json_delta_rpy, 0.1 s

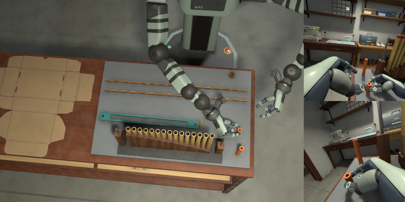R 610 175 44, 0 91 -42, 100 0 0, 7, tips 13 25 105, 13 52 106, 5 36 62, -9 34 55. L 544 251 146, 33 -77 -54, -94 -33 -10, 20, tips 13 -17 104, 13 -62 105, 5 -37 62, -9 -34 55. Base. Camera 1066 -74 1664, -33 -8 -94, -10 99 -5

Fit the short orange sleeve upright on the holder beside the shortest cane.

{"right": {"position": {"x": 0.1, "y": 0.3, "z": 0.5}, "grip": 0.00, "thumb": {"thumb_x": 0.0, "thumb_y": 1.7, "thumb_z": -0.4}, "index": {"index_x": 0.5, "index_y": -2.0, "index_z": -0.5}, "middle": {"middle_x": 0.0, "middle_y": 0.0, "middle_z": -1.5}, "ring": {"ring_x": 0.0, "ring_y": 0.0, "ring_z": -1.8}}}
